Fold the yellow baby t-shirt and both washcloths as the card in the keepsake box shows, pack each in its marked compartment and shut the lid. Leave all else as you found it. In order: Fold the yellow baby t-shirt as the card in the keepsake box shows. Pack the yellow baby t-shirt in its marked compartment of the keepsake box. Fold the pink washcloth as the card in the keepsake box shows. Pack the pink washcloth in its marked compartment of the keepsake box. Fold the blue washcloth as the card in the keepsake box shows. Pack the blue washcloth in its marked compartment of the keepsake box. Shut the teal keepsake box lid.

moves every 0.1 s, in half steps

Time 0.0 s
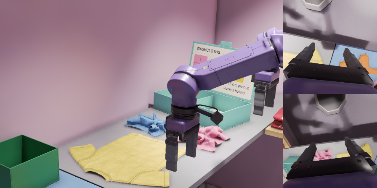C517 R600609558500600500443500418094e673554599 L529626496500600500443500418094e605542478

hold
R500496500 L500496500
R500486500e500486500 L500486500e500486500
R500470500e500470500 L500470500e500468500
R500452500e500452500 L500452500e500452500
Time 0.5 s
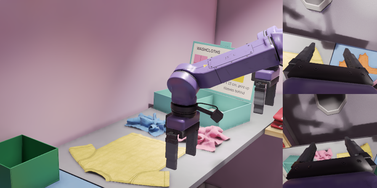C517 R600607558500600500443500418094e673552598 L529624496500600500443500418094e605540478

R502438499e501444497 L500438500e501444497
R500432500e503440495 L500432500e503444497
R500436500e501442497 L500436500e503444497
R500442500e499444498 L500442500e502446499
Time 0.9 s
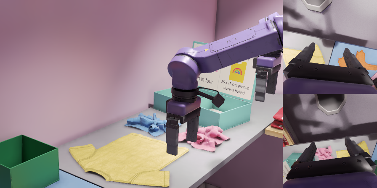C517 R600596558500600500443500418094e674543598 L529614496500600500443500418094e606531477

R500448500e500446500 L500446500e500446500
R500448500e500446500 L500448500e500446500
R500446500e500446500 L502448499e500446500
R500446500e500446500 L502448499e500446500
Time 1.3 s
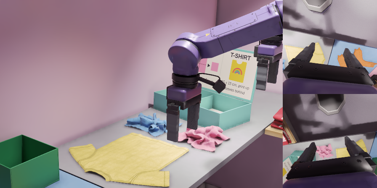C517 R600587558500600500443500418094e674534598 L529605496500600500443500418094e606522477

R500446500e500446500 L500446500e500446500
R500448500e498446501 L500446500e500446500
R500454500e499448503 L500454500e499446503
R500466500e497456505 L500466500e497454503
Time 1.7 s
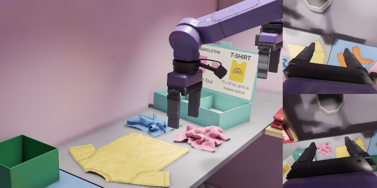C517 R600579558500600500443500418094e674525598 L529596496500600500443500418094e606513477

hold
hold
R500498500
hold
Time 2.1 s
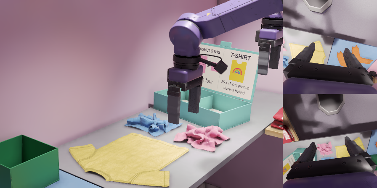C517 R600577558500600500443500418094e673521599 L529594496500600500443500418094e605510478

hold
hold
B501500500
B508500500
B519500500
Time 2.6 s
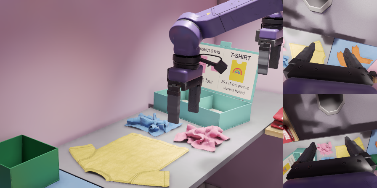C517 R600576558500600500443500418094e673521599 L529594496500600500443500418094e604510478

B532500500
B543500500
B552500500
B559500500
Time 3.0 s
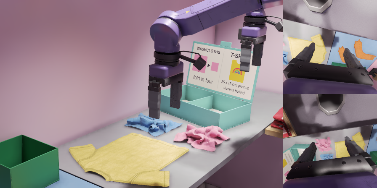C517 R588576566500600500443500418094e659521608 L517594504500600500443500418094e591510488

B564500500
B567500500
B568500500
B566500500
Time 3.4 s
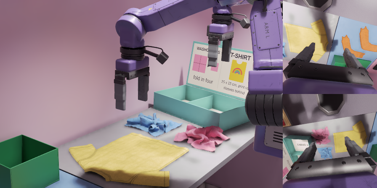C517 R566576582500600500443500418094e636521624 L495594520500600500443500418094e568510503

B562500500
B555500500
B546500500
B536500500
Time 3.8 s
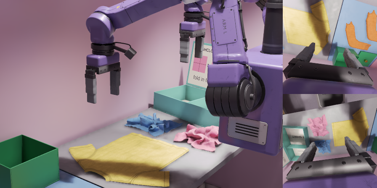C517 R545577596500600500443500418094e617521638 L474594535500600500443500418094e549510517

B524500500
B512500500
hold
hold
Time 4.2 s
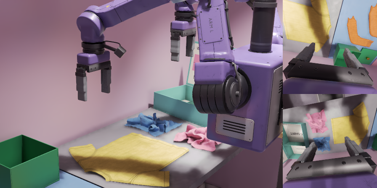C517 R537577601500600500443500418094e612521641 L466594539500600500443500418094e543510521

hold
hold
hold
R487504506500492500497 L490502514500508500497e484498490
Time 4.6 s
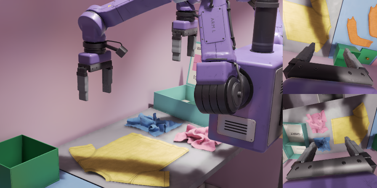C517 R538576601500600500443500418094e612521641 L467594539500600500443500418094e544510520

R478508511500484500492 L485502524500518500492e467498483
R464516518500472500500 L474504542500530500500e452502488
R449526525500464500496 L463510554500540500488
R442536527500458500500 L458518564500544500500
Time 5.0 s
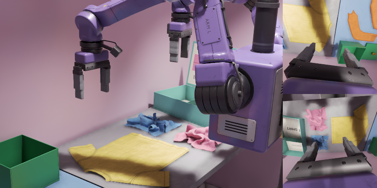C517 R535578602500600500452500412082e607524643 L464594543500600500434500425092e537510519

R442542529500456500495 L458524564500546500495
R444546529500456500500 L461530563500548500500
R447550525500456500495e449544523 L465534560501548502496
R447556525500456500500e449550523 L468540559503548501500
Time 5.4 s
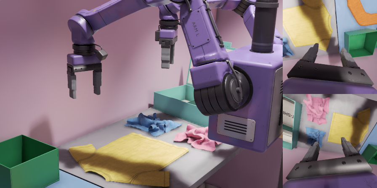C517 R525585607500600500475500403072e598529646 L457598554500600499417500445073e527514521

R449562525501454502495e450552522 L468544557503546501495
R449566525501454502500e454554519 L470550556500546500500
R451570524501456502495e456554519 L471552553500548500495
R453574524500456500500e455558517 L475558552500548500500
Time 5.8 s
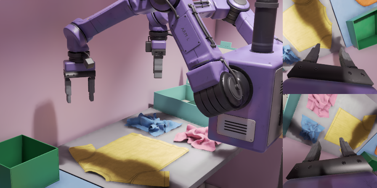C517 R515597612500600500504500400062e590538649 L451607564500600499404500473063e518520525

R453578524500456500496 L477560552501548502495
R454582521500456500500 L478564549503546501500
R454584521501456502495 L480566549501546502495
R456586520501456502500e463566508 L481568546500546500500
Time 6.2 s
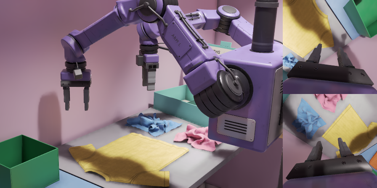C517 R507610615501600500529500404053e583548651 L447617572500600500400500500053e510527529

R458588520501456502495e464570505 L483570545500548500495
R459590522500456500500e465572503 L484572543502548499500
R459592522500456500496e466570498 L486574542503548501496
R460594519500456500500e469568495 L488576542501546502500
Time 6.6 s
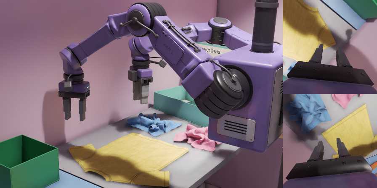C517 R500625619501600500553500415044e576560651 L444629580500600500404501527044e503537533

R461598517501456502497e470570493 L490580539501544502500
R464608518501458502500e472578490 L493590538500542500500
R466616517501460502500 L495598535500540500496
R471606514501466502500 L497592528500534500500
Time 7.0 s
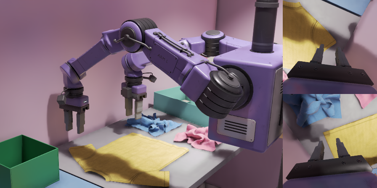C517 R494642622501600500572499431041e571572649 L443644586500600499414501550040e498549537

R478582509501474502500 L499572521503526501500
R489548504 L499542511503516501500
R496522501 L501518504
R501506502500498500500
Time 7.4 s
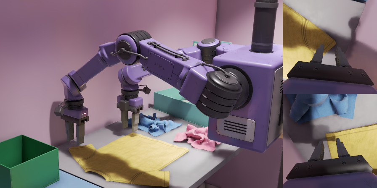C517 R491653623500600500579500439041e569578647 L443653589500600500420500560040e496556539

hold
hold
hold
R499504498 L500504500
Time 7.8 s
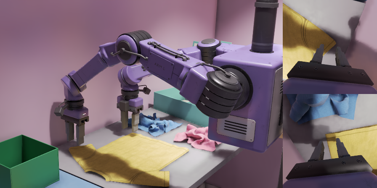C517 R491653623501600500580500440041e569579647 L443653589500600500420500560040e496557539

R502508499 L498510501
R502516499 L497518499
R504522501 L496522499
R504522501 L497522499
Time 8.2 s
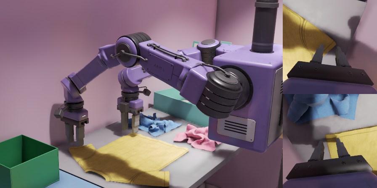C517 R491655623501600500580500440041e568580647 L442655589500600500420500560040e496558539

R504516499 L497516499
R502508499
hold
hold
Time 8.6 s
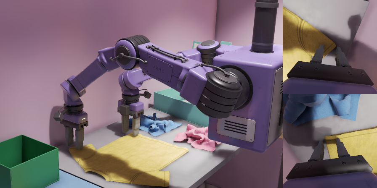C517 R492658623501600500580500440041e569580647 L442658589500600500420500560040e495560540

L500500500
R500500500
hold
R500502500 L500502500
R500504500 L500504500
R500506500 L500506500
R500508500 L500508500
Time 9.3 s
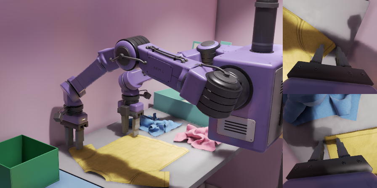C517 R491658623501600500580500440041e568581647 L442658589500600500420500560040e495561540

R500508500 L500508500
R500508500 L500508500
R500508500 L500508500
R500508500 L500508500
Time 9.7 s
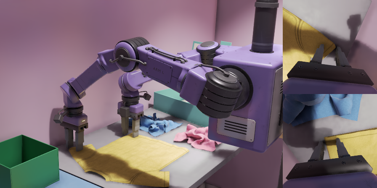C517 R491660623501600500580500440041e568581647 L442660589500600500420500560040e495562540

R502508499 L500508500
R502508499 L500508500
R502508499 L500508500
R500508500 L500510500
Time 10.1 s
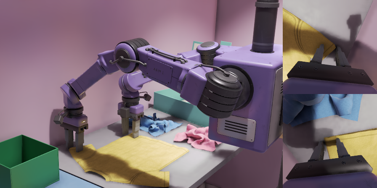C517 R492660623500600500580500440041e568582647 L442660589500600500420500560040e495562540

hold
hold
hold
R500508500500500500493 L500508500500500500495
R502508499 L502508499
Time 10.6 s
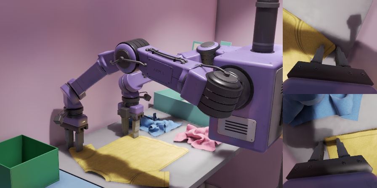C517 R492660623501600500580500440041e568582647 L442660589500600500420500560038e495563540

R504508499500500500489 L503508497500500500493
R504506499 L505508496
R504506499500500500493 L505508496500500500494
R505508496
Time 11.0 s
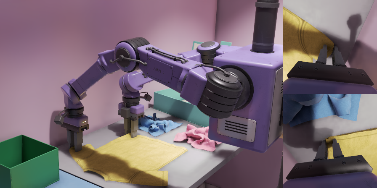C517 R492660623501600500580499440021e568581647 L442660588500600500420500560021e495562540

R505508496500500500494 L505506496500500500494
R507506496 L507508496
R505508496500500500495 L505508496500500500495
R507508496 L507508496
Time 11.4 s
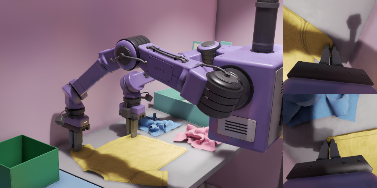C517 R493660622500600500580500440010e569581647 L443660588500600500420500560010e495560540

R505506496500500500495 L505508496500500500495
R507508496500500500495 L506506494499500498495
R505508496 L506508494
hold
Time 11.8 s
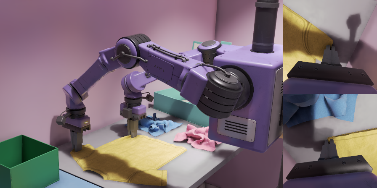C517 R494660621500600500580500440004e569581648 L444660587500600500420500560004e495559539

R504506499
hold
R502506499
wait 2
R502502499503500501500 L503496497501500502500
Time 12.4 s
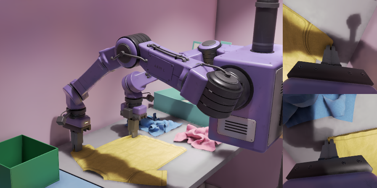C517 R494660621500600500580500440004e570580648 L444660587500600500420500560004e495559539

R502498499503500503500 L506484494504500505500
R503492497506500506500 L511468490505500509500
R505486496507500510500 L517454488507500510500
R506482494508500512500 L522448484508500512500
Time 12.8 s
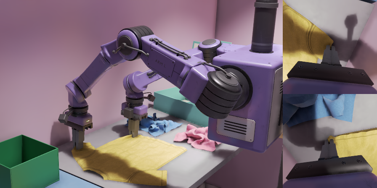C517 R494659621497600503580504440004e571579649 L446657586496600503420495560004e498551538

R509482495508500512500 L525448481508500512500
R508482493508500512500 L527452479508500512500
R508484493510500511500 L530454476509500510500
R510484493510500511500 L534458474509500510500
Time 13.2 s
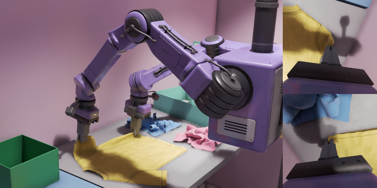C517 R496656620490599508579513440004e573576651 L450648582489599508421487560004e503539535

R510486493510500511500 L537462471509500510500
R511486490508500512500 L538466469507500510500
R511488490508500512500 L540472468507500510500
R512490492507500510500 L542476468508500512500
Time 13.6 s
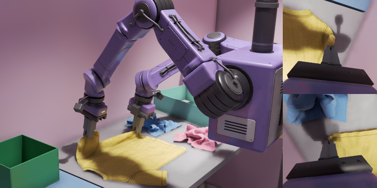C517 R498654618483598513578521441004e575573653 L456642578483598513422479559004e509529531

R512492492509500510500e508494506 L546480466508500512500
R511492490509500510500 L545486464508500512500
R513494489510500511500 L545490464507500510500
R513498489508500512500 L545498464509500510500
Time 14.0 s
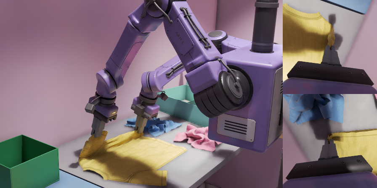C517 R500653617477596518576529442004e576571653 L464639572476596517424470558004e517522527

R513500489508500512500 L545502464509500510500
R513500489508500512500 L547508464510500511500
R513500489510500511500 L545510464508500512500
R511502490510500511500 L543516465508500512500
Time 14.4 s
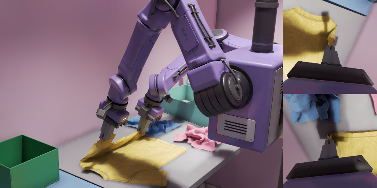C517 R502653615470593522574537444004e577570654 L472640566470593523426462556004e522518526

R511504490510500511500 L542522468508500512500
R512506492510500511500 L540528468510500511500
R510508493510500511500 L537534471510500511500
R508510493510500511500 L535538472510500511500
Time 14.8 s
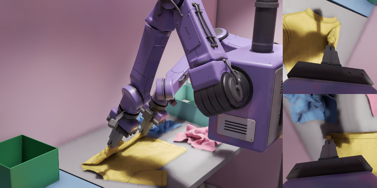C517 R504653614465590527572544446004e577569654 L478644562464590527428455554004e525518528

R508512493510500511500 L532542475508500512500e491526537
R509512495511500513500 L529546478510500511500e479534538
R506512494509500514500 L524548482510500511500e465542536
R505510496508500512500 L518542486508500512500e463542529
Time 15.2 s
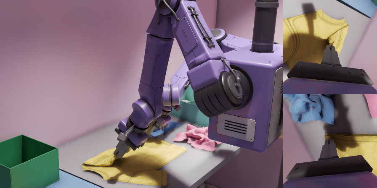C517 R505655613459585532568552449004e576570653 L483651558458585531432448551004e522523534

R503508497507500508500 L513532489507500508500e466534519
R501504497504500505500 L506520494504500505500e478522511
Le489512506
hold
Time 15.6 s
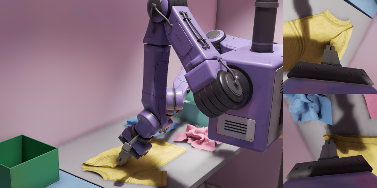C517 R505656612455582535565557450004e575571652 L485656556455582534434443549004e518527537

hold
hold
R500500500500500500514 L500498500500500500514e496500495
R499498503 Le491498490
Le487498485
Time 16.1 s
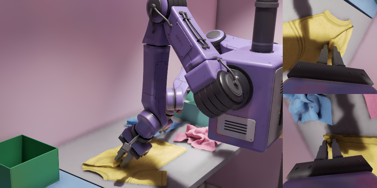C517 R506656612454582535565557450018e575571652 L485656556454582535434443549018e517527536

R499496503 L500498500e485498486
Le490498489
hold
hold
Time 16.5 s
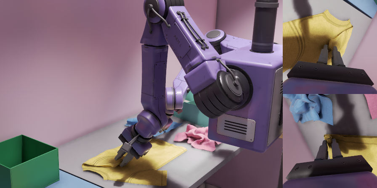C517 R505656613454582535565557450018e575571653 L485656556454582534434443549018e515527534

hold
R508498493496500495503 L508496493496500495503
R517498486490500489505e505498503 L518494486490500489505
R528494476482500478500e511494507 L529490478483500480500
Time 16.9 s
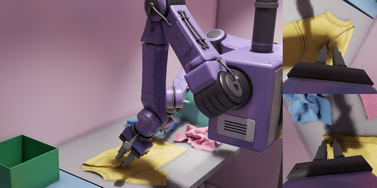C517 R506656612456584533567555449023e575571653 L486655555456584533433445550023e516526533

R533490472478500471505e513492508 L532488477479500473505
R535486472475498468500 L531484478476500470500
R531484473474498466505 L525482479474500466505
R530480476474500466500 L522478482474500466500
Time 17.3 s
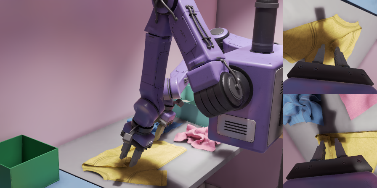C517 R512654608471593522575536444033e578569654 L491653552471593522426463556033e521520528

R526474477474500466505 L518474486474500466505
R524470482474500466500 L517472488474500466500
R520468483475500468500e508496506 L515470489474500466500
R515472489479500473500 L512474492478500471500
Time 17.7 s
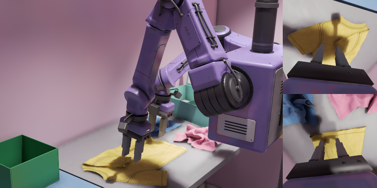C517 R516649604492599506580510440038e579567655 L494648549492599506421490560038e524516525

R510476493482500478500 L508480493482500478500
R505486496489500487500 L505488496
R501492497494500494503 L501494497494500494503
hold
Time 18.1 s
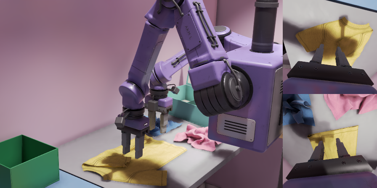C517 R517646603500600500580500440041e579567655 L495646549499600500420499560040e525516525

hold
hold
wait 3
R502496499 L502496499
R502486499e500486500 L500484500e506484504
